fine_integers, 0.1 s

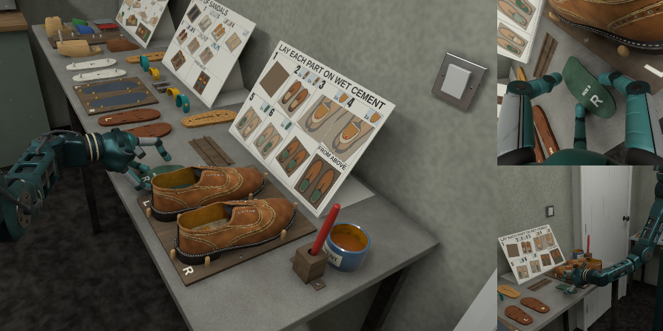R 543 -247 929, 22 -69 -69, -21 66 -72, 65, tips 0 -41 153, 35 20 153, -35 20 153. Base. Camera -250 -236 1521, 77 -24 -59, -24 -97 9
54301,-24652,92865,-4276,27497,-11778,6535,0,-4112,15274,3545,2047,15263,-3539,2043,15256,0,0,0

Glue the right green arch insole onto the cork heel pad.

54311,-24583,92641,-4292,27521,-11751,5611,0,-3512,15275,3045,1747,15263,-3139,1743,15256,7,0,-3
